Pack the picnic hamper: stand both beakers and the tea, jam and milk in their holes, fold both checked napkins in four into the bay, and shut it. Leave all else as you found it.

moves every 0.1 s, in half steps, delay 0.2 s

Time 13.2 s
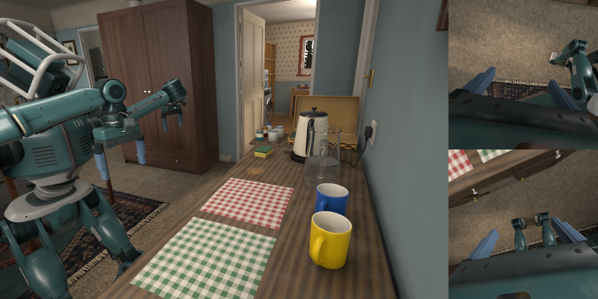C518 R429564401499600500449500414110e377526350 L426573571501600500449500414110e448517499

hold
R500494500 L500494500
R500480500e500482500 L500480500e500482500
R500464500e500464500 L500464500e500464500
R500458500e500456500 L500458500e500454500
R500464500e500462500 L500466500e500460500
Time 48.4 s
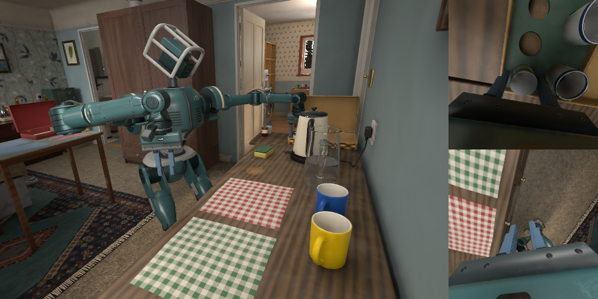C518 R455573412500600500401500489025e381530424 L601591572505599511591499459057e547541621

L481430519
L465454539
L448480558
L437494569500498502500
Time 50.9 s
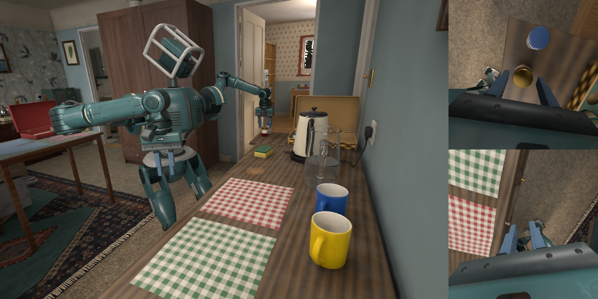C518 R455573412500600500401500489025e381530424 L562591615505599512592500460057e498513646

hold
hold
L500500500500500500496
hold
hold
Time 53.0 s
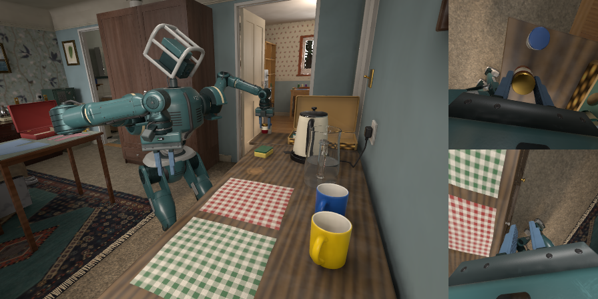C518 R455573412500600500401500489025e381530424 L562583615505599512592500460041e497511645

L581488450e595522481
L588498444
L592500443
L592500443
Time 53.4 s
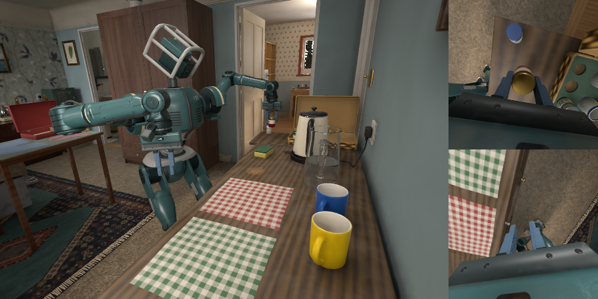C518 R455572412500600500401500489025e381530424 L576577606504599511592501460041e515514641

L592500443
L592498443
L586502446
L565524459
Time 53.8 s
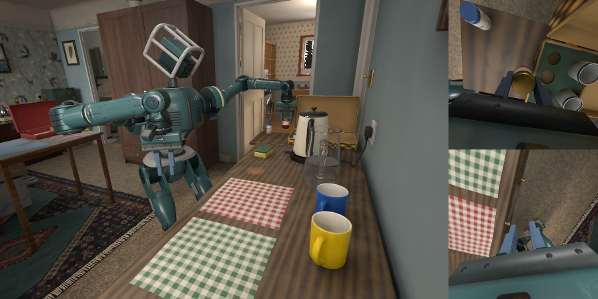C518 R455573412500600500401500489025e381530424 L595577594504599511592501460041e535525632

L542542475
L521530488500502498500
L508510497
hold
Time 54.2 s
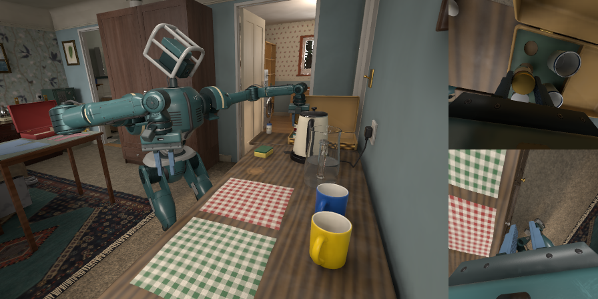C518 R455573412500600500401500489025e381530424 L607583587504599511592501460041e544536624

hold
hold
L500510500
L500518498
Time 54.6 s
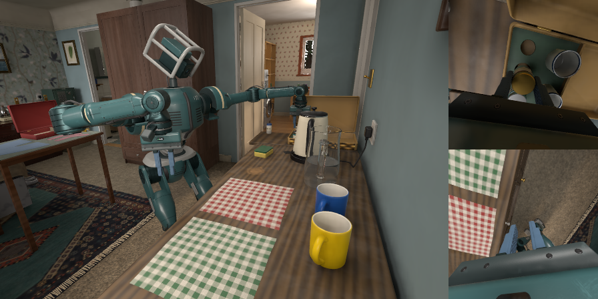C518 R455573412500600500401500489025e381530424 L608583587505599511591500459041e544536624

L500518498
L500514500
L500516500
L498522500
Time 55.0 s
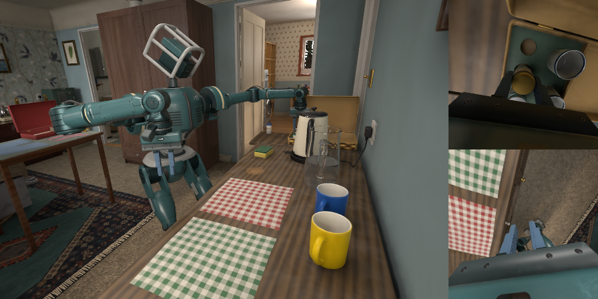C518 R455573412500600500401500489025e381530424 L608587586505599511591500459041e544536624

L498526500
L500524500
L500514500
L500504500
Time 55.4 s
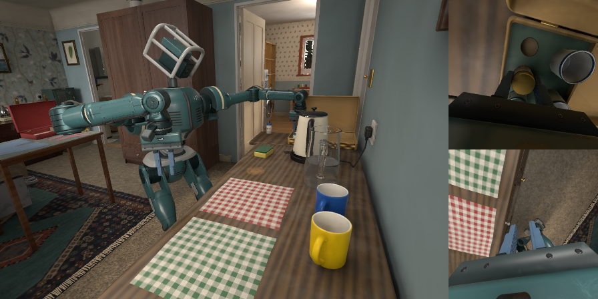C518 R455573412500600500401500489025e381530424 L608592586505599511591500459041e544536625

hold
hold
L500500500500500500510
hold
hold
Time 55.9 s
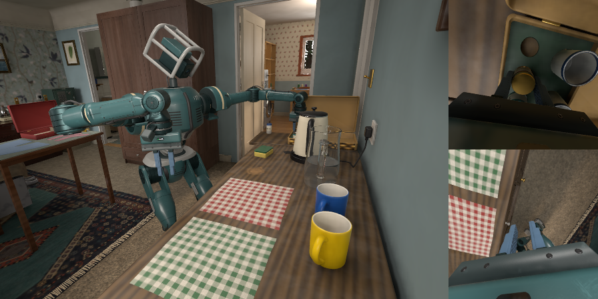C518 R455573412500600500401500489025e381530424 L608592586505599511591500459046e544536625

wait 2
L500498500
L500478500
L500440500
L491424511500500500497
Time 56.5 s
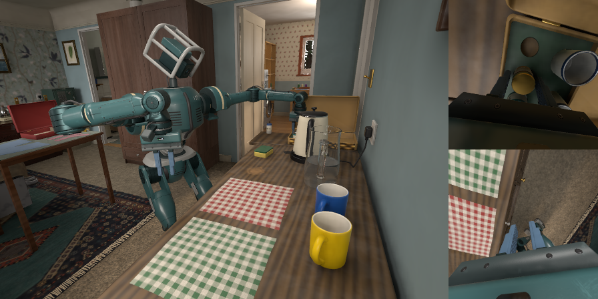C518 R455573412500600500401500489025e381530424 L608591586505599511591500459051e544536625

L476438528
L461464549e453442539
L448486566e431430549
L439498574e421430548
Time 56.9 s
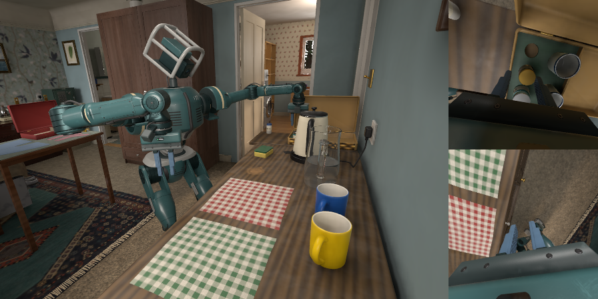C518 R455573412500600500401500489025e381530424 L603578592505599511591500459048e539529629

L435502579e417440544
L437502577
L437502577
L437502577
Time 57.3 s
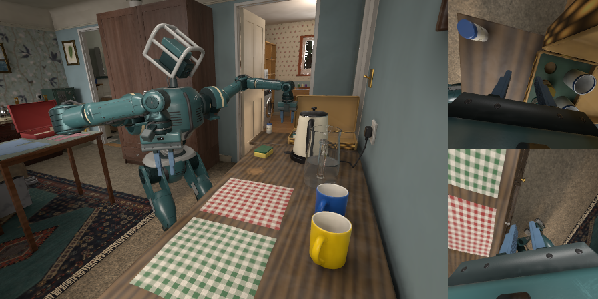C518 R455572412500600500401500489025e381529424 L591578608505599511591500459048e522516638

L437500577500498500500
L437500577
L437500577
L450502560
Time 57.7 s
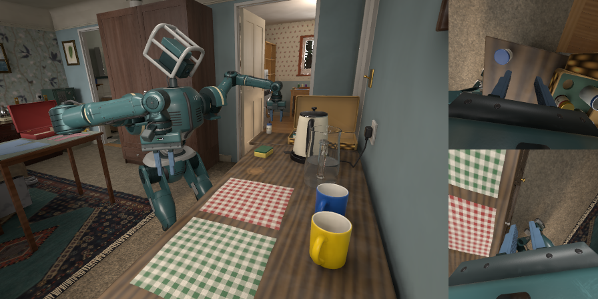C518 R455573412500600500401500489025e381530424 L578579624506599511592499460048e505511644

L476500530
hold
hold
hold
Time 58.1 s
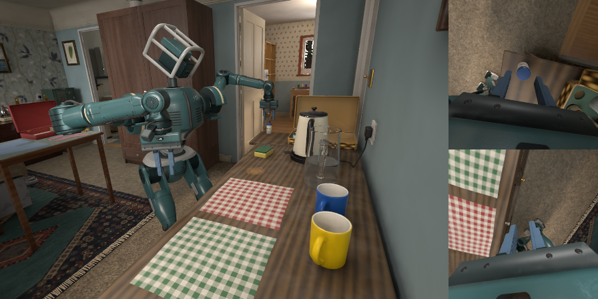C518 R455573412500600500401500489025e381530424 L571579632505599511592500460048e497510645

L500528500
L502554500
L504568500500502502500
L504562500
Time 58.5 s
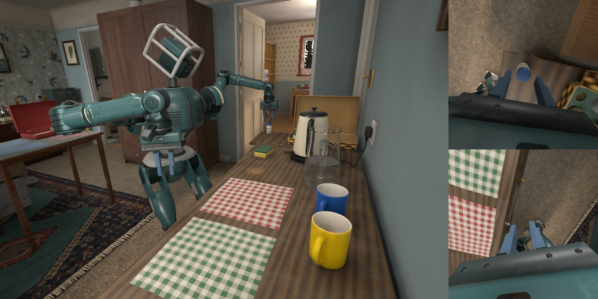C518 R455573412500600500401500489025e381530424 L571584632505599511592500460048e498511645

L500542500
L500520500
hold
hold
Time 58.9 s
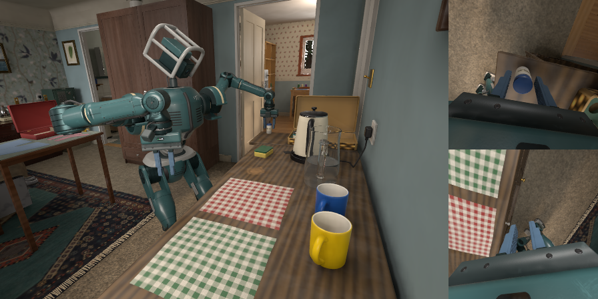C518 R455573412500600500401500489025e381530424 L572593632504599511591501459048e501513645

L500500500500500500496
hold
hold
L500500500500500500496
hold
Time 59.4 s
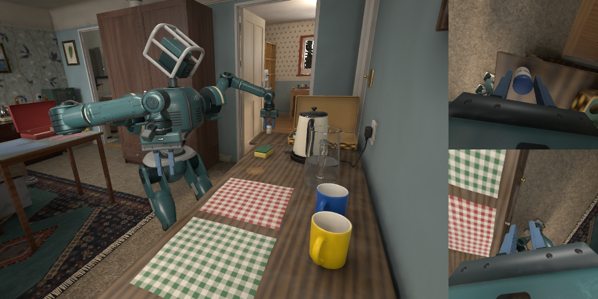C518 R455573412500600500401500489025e381530424 L572594632504599511591501459044e502513645

L500500500500500500496
hold
L500500500500500500496
hold
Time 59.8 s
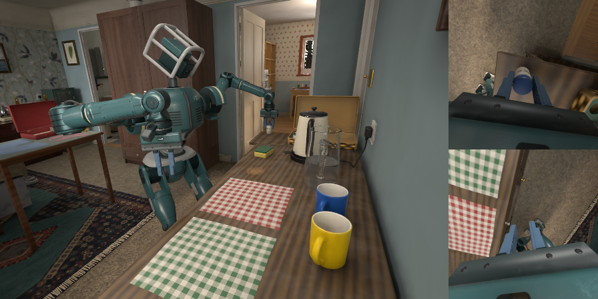C518 R455573412500600500401500489025e381530424 L572594632504599511591501459036e502513645

L500500500500500500496
hold
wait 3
L500458500e486496501
L502418496e482488499
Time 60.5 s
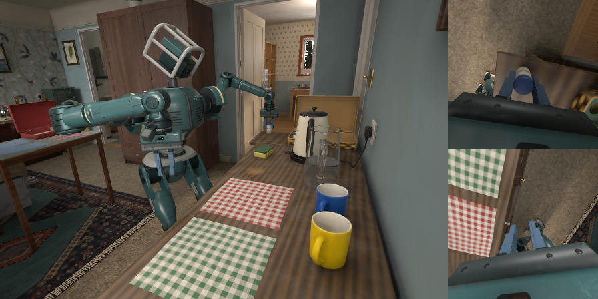C518 R455573412500600500401500489025e381530424 L572594632504599511591501459033e502513645

L513412479
L527438458
L544470435
L555490420
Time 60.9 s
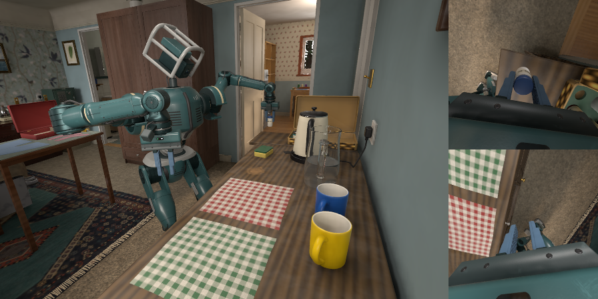C518 R455573412500600500401500489025e381529424 L574578628505599511591500459033e501510644

L565500419
L575500427
L584500440
L593498451500500498500
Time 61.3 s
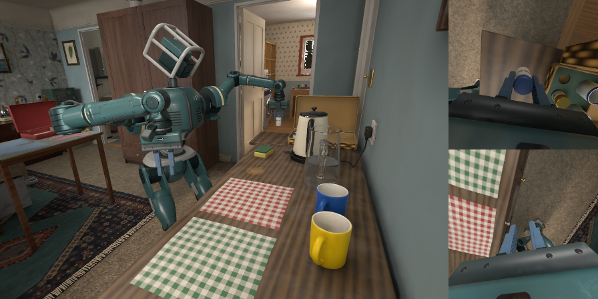C518 R455573412500600500401500489025e381529424 L587577611504599511591501459033e519514639

L600498461
L598504467
L576526475
L549542485
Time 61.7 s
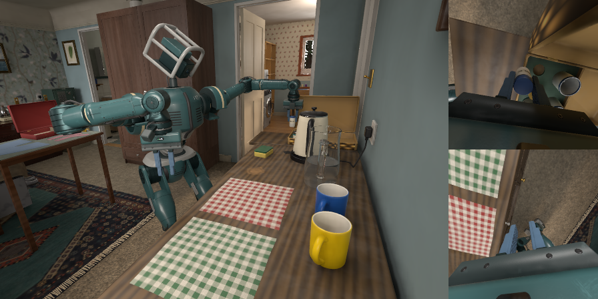C518 R455573412500600500401500489025e381529424 L607577602504599511591501459033e538526630

L526530494
L510510499500500498500
hold
hold
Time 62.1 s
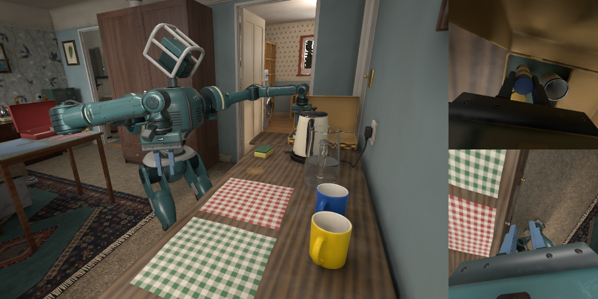C518 R455573412500600500401500489025e381529424 L614583600504599511591500460033e543534625

hold
L500510498
L500520498
L500520498
L500514500
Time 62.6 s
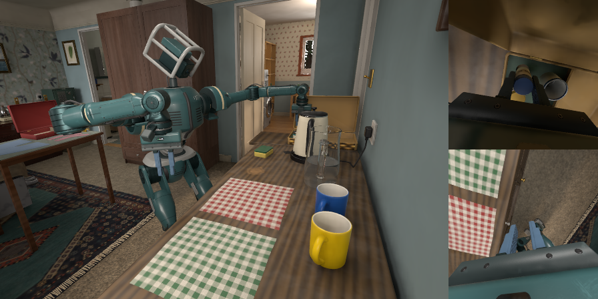C518 R455573412500600500401500489025e381530424 L614584600505599511591500460033e543534626

L500516500
L500522500
L500526500
L500524500
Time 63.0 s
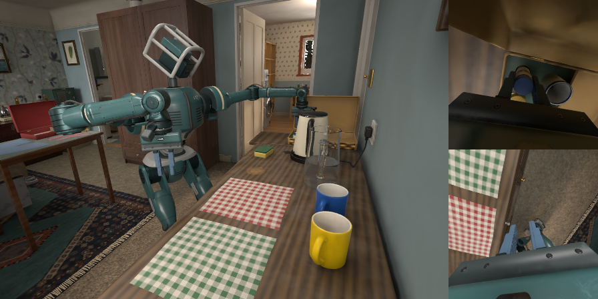C518 R455573412500600500401500489025e381529424 L614588600505599511591500460033e543534626

L498514500
L500504500
hold
hold
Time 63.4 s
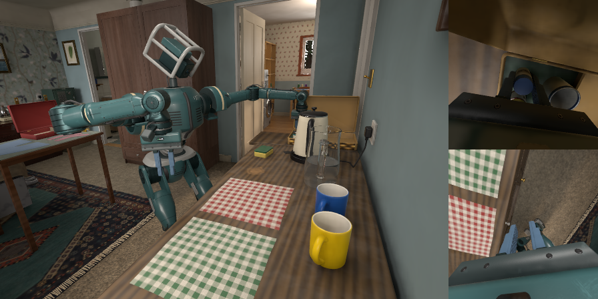C518 R455573412500600500401500489025e381529424 L614592600505599511591500460033e543534626

L500500500500500500510
hold
hold
hold
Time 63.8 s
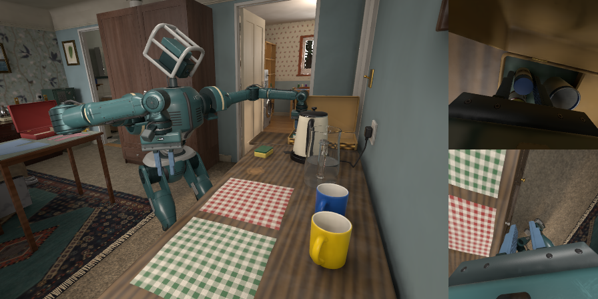C518 R455573412500600500401500489025e381529424 L614592600505599511591500460043e543534626

hold
L500498500
L500474500
L500430500
L492414495496504500500
L475436488492514505500
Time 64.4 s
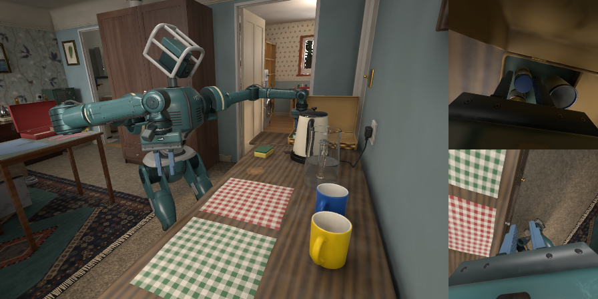C518 R455573412500600500401500489025e381529424 L614586600505599511591500460043e543533626

L460468479488524507482
L450490469487532509500
L443498462488536507500
L439502458494538504500
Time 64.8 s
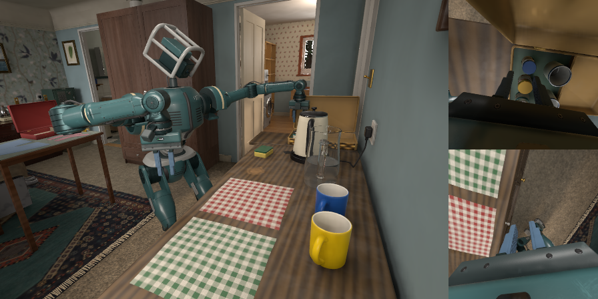C518 R455573412500600500401500489025e381529424 L607577596502600503584500446031e539528629

L437502454498540502500
L437502452498540502500e481490513
L437502452498540502500
L437502454500540502500
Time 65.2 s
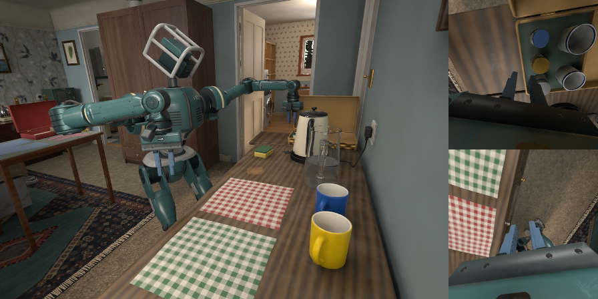C518 R455573412500600500401500489025e381530424 L593577587501600500566500424025e534523633

L437502452500540502500
L439502452500540500500
L440502450498540500500
L442502448498540502500
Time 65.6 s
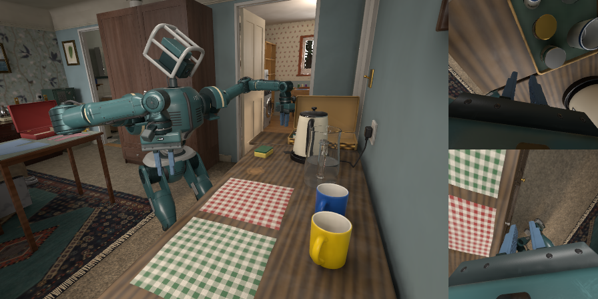C518 R455573412500600500401500489025e381530424 L580577577501600500541500409025e531522634

L444502446500540502500
L446504444500540500500
L448504441500540500500
L450502439500540502500
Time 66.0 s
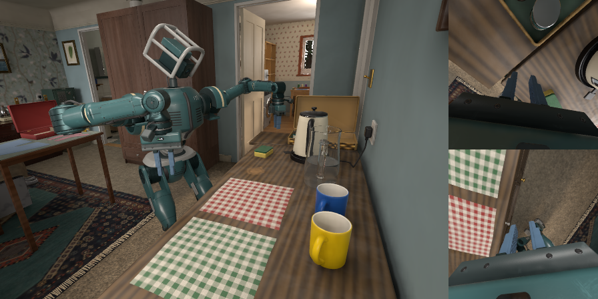C518 R455573412500600500401500489025e381530424 L568578566501600500513500401025e534524633

L454502437500540502500
L455502435500540500500
L457504433500540500500
L459504431500540502500
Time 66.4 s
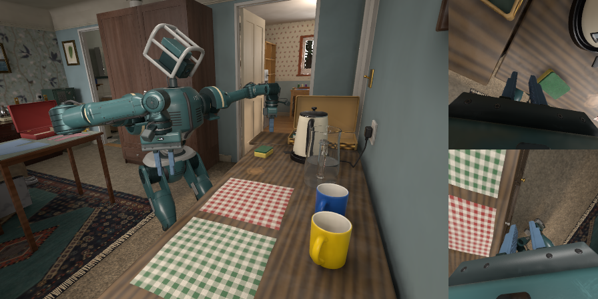C518 R455573412500600500401500489025e381530424 L558578553501600500484500401025e543534626

L461502429500540502500e554580414
L461502429498540500500e544558411
L461502429498540500500e536536413
L459504429500540500500e532518416
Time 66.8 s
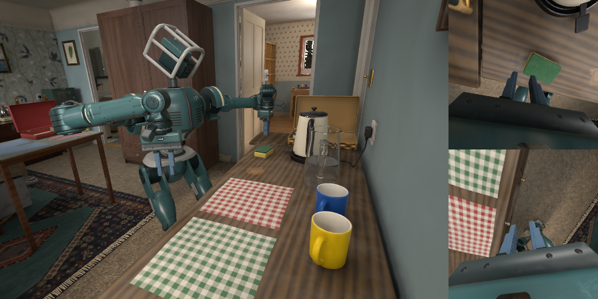C518 R455573412500600500401500489025e381530424 L550579538500600500456500410025e554550609

L461504429500540500500e528502418
L461502429500540500500e524496420
L461502429500540502500e518492419
L459502429500540502500e515484421
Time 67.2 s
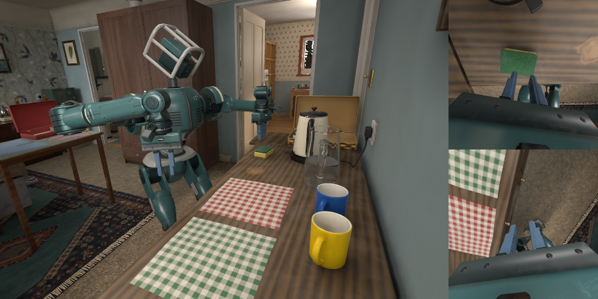C518 R455573412500600500401500489025e381530424 L541579523501600500432500427025e560552591

L459502429498540500500e511476427
L461504431498540500500e505472423
L461502431498540500500e501468424
L459502429498540500500e499460428
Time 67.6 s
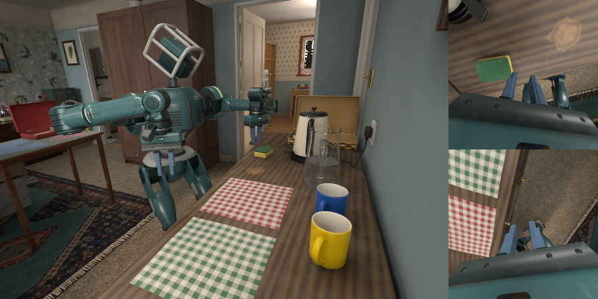C518 R455573412500600500401500489025e381529424 L533580509500600500413500450025e562548574

L459502429500540500500e495460426
L459502429500540500500e489474423
R514504499500508500500 L459504429500540502500e482490419
R540512497500522500500 L459504429498540502500e479498423
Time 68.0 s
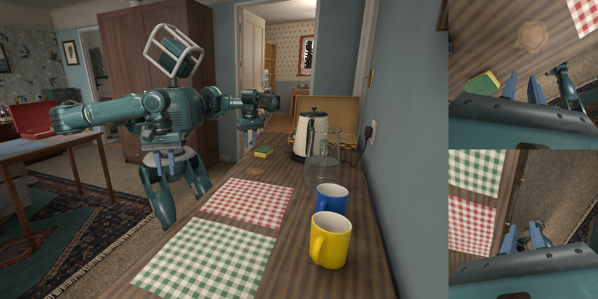C518 R455573412500600500401500489025e381530424 L524580494500600500403500477025e561540558

R558520494500532500500 L459504429498540500500
R566522493500536500500 L459502429498540500500
R564522494500538498500 L459502429500540500500
R564522494500538498500 L459504429500540500500
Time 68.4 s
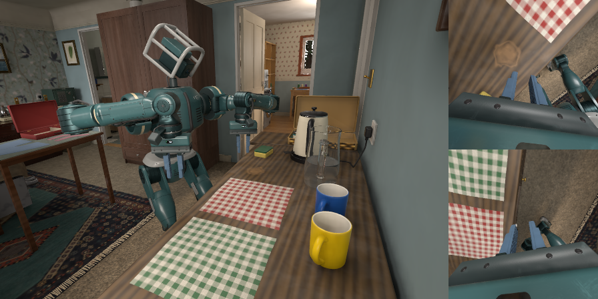C518 R465576411499600500400499509025e391530423 L515581479500600500400500506025e555540542

R564522494500536498500 L459504429498540500500
R564522494500536500500 L459504429498540500500
R550516497500528500500 L468502446498532500500
R526508498500514498500 L482500473
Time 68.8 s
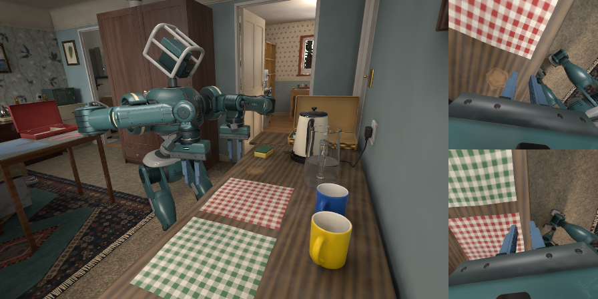C518 R478581410500600500406500535025e404531422 L507582464500600500406500535025e546540527

hold
hold
L502500500
L502500500500500500500
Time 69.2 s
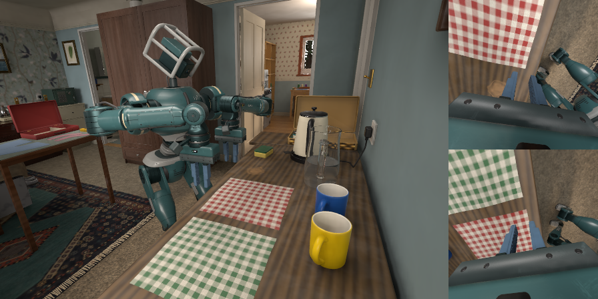C518 R481582409500600500409500541025e407531423 L504582461500600500409500541025e544540524

hold
R498522500 L500522500
R496564500500500502500 L500560500
R494594502 L500584500e502534504
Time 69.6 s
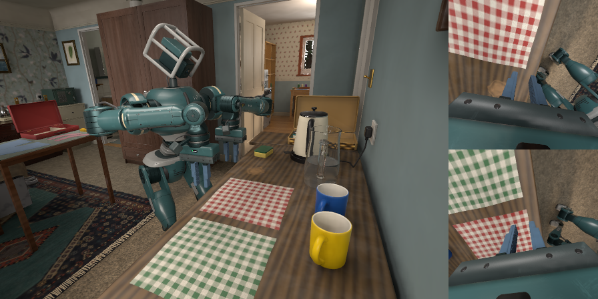C518 R481583409501600500409501541025e407532423 L504583461500600500409500541025e544540524

R496594502 L500584500
R498572500 L500564500
R500546500 L500542500
R500524500 L500520500
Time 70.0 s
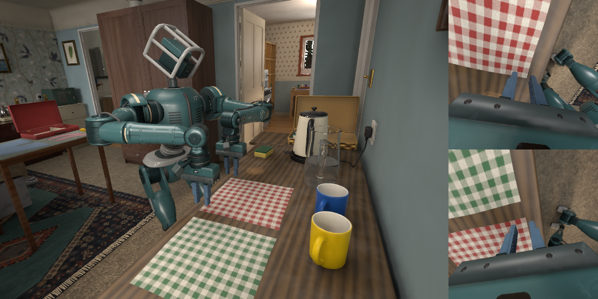C518 R480601410499600500409499541025e407540422 L504599460500600500409500541025e544548525

hold
L500506500
L500506500502500500500
hold
hold
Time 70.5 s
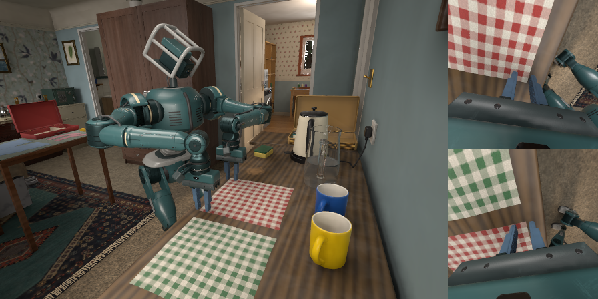C518 R481603410500600499409501541025e407540422 L504601460500600499409500541025e544549525

R502508500502500502494 L502506500500500500494
R504506498502500502487 L504506498500500500487
R506506498 L506506498
R504506498500500502493 L506506498502500502495
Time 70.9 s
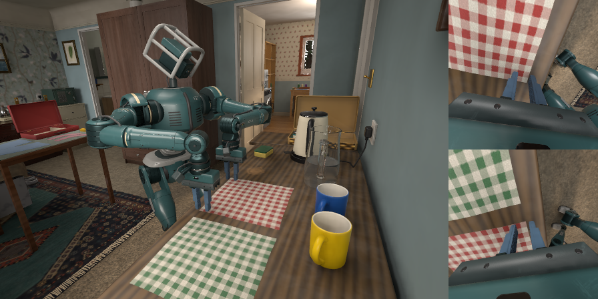C518 R481603410501600500409501541019e407540422 L505601460501600499409501541015e544549525

R506506498 L508506497
R506506496500500502495 L506506498502500502495
R506506496 L508506497
R506506498 L508506497
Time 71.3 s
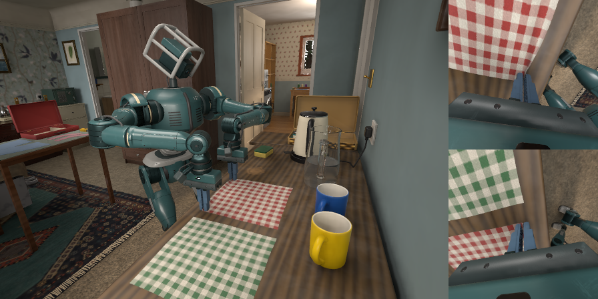C518 R482603409500600499409500541002e409540422 L506601460500600500409500541002e544549525

R504506498 L506506498
R502504498 L504504498500500500500
R502496498 L502496500
R500484500 L502484500
